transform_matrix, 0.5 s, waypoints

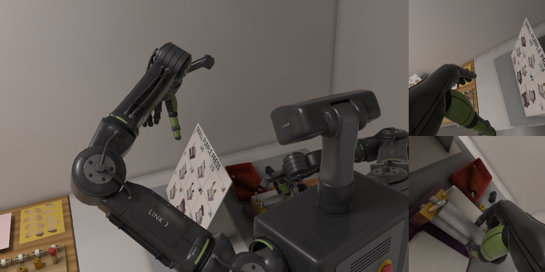R 440 -283 83, -2 -21 -98, 97 -25 4, 18, tips 15 24 124, 17 70 125, 6 45 63, -10 42 56, -22 42 51. L 456 118 469, 0 0 -100, -100 0 0, 96, tips 15 12 123, 21 -106 124, 4 -106 125, -13 -107 122, -28 -104 102. Base. Camera -400 550 912, 75 -48 -45, -57 -82 -8
right matrix: 0.249 0.968 -0.017 0.440 0.945 -0.247 -0.213 -0.283 -0.211 0.037 -0.977 0.083; gripper: 0.018; thumb: 0.015 0.024 0.124; index: 0.017 0.070 0.125; middle: 0.006 0.045 0.063; ring: -0.010 0.042 0.056; little: -0.022 0.042 0.051
left matrix: 0.000 -1.000 -0.002 0.456 -1.000 0.000 0.001 0.118 -0.001 0.002 -1.000 0.469; gripper: 0.096; thumb: 0.015 0.012 0.123; index: 0.021 -0.106 0.124; middle: 0.004 -0.106 0.125; ring: -0.013 -0.107 0.122; little: -0.028 -0.104 0.102
base: 0.000 0.000 0.000

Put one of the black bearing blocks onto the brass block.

right matrix: 0.249 0.968 -0.018 0.440 0.945 -0.247 -0.213 -0.283 -0.211 0.036 -0.977 0.118; gripper: 0.019; thumb: 0.015 0.023 0.124; index: 0.015 0.070 0.125; middle: 0.006 0.044 0.071; ring: -0.010 0.040 0.062; little: -0.022 0.040 0.058
left matrix: 0.000 -1.000 -0.003 0.456 -1.000 0.000 0.001 0.118 -0.001 0.003 -1.000 0.469
